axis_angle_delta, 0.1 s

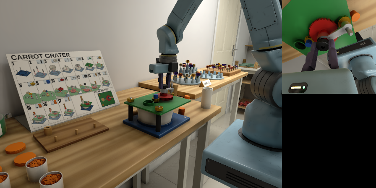R 419 56 150, 0 0 -100, -30 -95 0, 25. Camera -3 691 328, 64 -72 -28, -75 -67 2

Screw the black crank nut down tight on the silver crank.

position: -0.2 0.0 0.1; rotation: -0.02 -0.05 -1.00 10.5; gripper: 1.7
